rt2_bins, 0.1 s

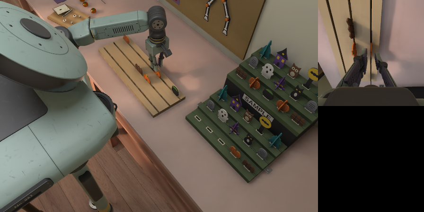R 625 163 886, 0 0 -100, 100 -10 0, 20. Base. Camera 73 -475 1800, 37 42 -83, 75 -66 1

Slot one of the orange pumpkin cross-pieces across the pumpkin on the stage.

0 128 128 123 128 128 128 213 128 128 128
